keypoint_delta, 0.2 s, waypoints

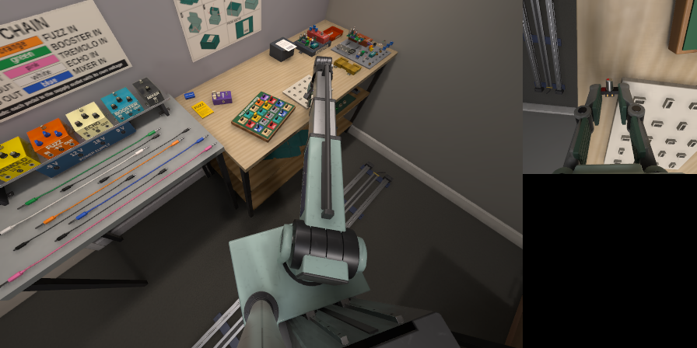R 278 748 857, 2 100 3, -80 0 60, 20. Base. Camera 790, 0 87 49, 100 0 0

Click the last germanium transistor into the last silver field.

R497500496484500518512500486 B500500500
